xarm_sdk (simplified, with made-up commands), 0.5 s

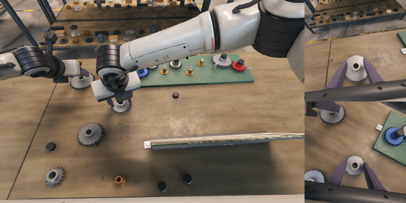R 475 114 853, 31 13 -94, 39 -92 0, 54. L 609 302 866, 64 4 -77, 6 -100 0, 54. Base. Camera 143 -1 1302, 59 -1 -81, -1 -100 0
right.set_servo_cartesian([475.0, 114.2, 853.5, 179.9, -19.7, 22.8])
right.set_gripper_position(360)
left.set_servo_cartesian([609.4, 302.2, 865.5, -179.8, -40.1, 3.1])
left.set_gripper_position(356)
base.move(0.0, 0.0, 0.0)

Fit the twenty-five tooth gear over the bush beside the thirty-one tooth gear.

right.set_servo_cartesian([474.7, 114.1, 847.8, 180.1, -19.9, 22.8])
left.set_servo_cartesian([609.3, 302.3, 865.7, -179.8, -40.1, 3.1])
base.move(0.2, 0.1, 0.0)
